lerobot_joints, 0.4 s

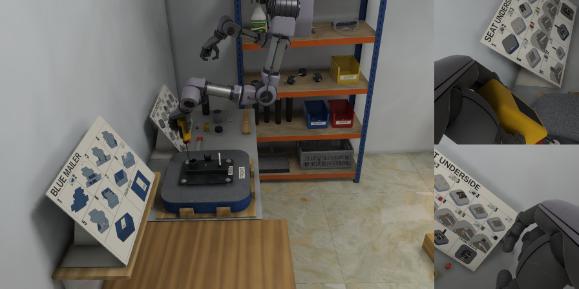R joints -14 25 134 16 -80 17, 389 -331 417, 0 0 -100, 100 1 0, 11, tips 15 28 108, 22 64 110, 5 43 74, -11 40 66, -27 38 59. L joints 7 3 97 30 -78 -45, 490 213 287, 0 0 -100, -69 72 0, 36, tips 16 -22 124, 23 -73 125, 5 -73 125, -12 -66 122, -32 -67 109. Torso joints 727. Base. Camera 201 1747 1143, 8 -85 -52, -100 -5 -7
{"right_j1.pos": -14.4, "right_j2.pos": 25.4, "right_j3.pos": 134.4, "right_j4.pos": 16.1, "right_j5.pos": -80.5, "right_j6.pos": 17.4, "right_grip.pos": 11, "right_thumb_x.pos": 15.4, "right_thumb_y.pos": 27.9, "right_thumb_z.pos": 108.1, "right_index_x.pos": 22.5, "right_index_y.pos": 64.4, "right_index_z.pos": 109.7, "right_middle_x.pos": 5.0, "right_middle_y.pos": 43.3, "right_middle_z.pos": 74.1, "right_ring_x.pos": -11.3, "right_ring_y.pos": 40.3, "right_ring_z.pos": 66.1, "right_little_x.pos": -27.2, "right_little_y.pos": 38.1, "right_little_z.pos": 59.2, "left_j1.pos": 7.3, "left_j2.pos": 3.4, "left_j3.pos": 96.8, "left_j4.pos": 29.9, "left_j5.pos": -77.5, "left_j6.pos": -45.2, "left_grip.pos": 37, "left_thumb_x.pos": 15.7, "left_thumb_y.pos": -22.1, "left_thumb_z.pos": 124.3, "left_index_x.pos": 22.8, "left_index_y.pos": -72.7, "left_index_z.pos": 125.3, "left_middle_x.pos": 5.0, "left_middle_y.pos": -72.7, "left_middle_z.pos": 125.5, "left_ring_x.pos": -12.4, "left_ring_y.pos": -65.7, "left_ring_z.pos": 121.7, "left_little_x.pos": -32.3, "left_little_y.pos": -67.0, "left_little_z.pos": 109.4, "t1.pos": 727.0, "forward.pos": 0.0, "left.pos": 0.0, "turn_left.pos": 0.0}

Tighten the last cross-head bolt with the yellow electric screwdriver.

{"right_j1.pos": -14.4, "right_j2.pos": 25.4, "right_j3.pos": 134.4, "right_j4.pos": 16.1, "right_j5.pos": -80.5, "right_j6.pos": 17.4, "right_grip.pos": 12, "right_thumb_x.pos": 15.3, "right_thumb_y.pos": 28.0, "right_thumb_z.pos": 108.1, "right_index_x.pos": 22.5, "right_index_y.pos": 64.3, "right_index_z.pos": 109.7, "right_middle_x.pos": 5.0, "right_middle_y.pos": 43.3, "right_middle_z.pos": 74.2, "right_ring_x.pos": -11.3, "right_ring_y.pos": 40.3, "right_ring_z.pos": 66.2, "right_little_x.pos": -27.2, "right_little_y.pos": 38.1, "right_little_z.pos": 59.3, "left_j1.pos": 7.2, "left_j2.pos": 3.3, "left_j3.pos": 96.4, "left_j4.pos": 29.7, "left_j5.pos": -76.8, "left_j6.pos": -45.5, "left_grip.pos": 21, "left_thumb_x.pos": 20.9, "left_thumb_y.pos": -61.9, "left_thumb_z.pos": 108.6, "left_index_x.pos": 20.8, "left_index_y.pos": -46.7, "left_index_z.pos": 116.4, "left_middle_x.pos": 5.0, "left_middle_y.pos": -57.9, "left_middle_z.pos": 120.6, "left_ring_x.pos": -12.6, "left_ring_y.pos": -65.2, "left_ring_z.pos": 121.7, "left_little_x.pos": -32.6, "left_little_y.pos": -66.8, "left_little_z.pos": 109.4, "t1.pos": 727.1, "forward.pos": 0.0, "left.pos": 0.1, "turn_left.pos": 0.0}
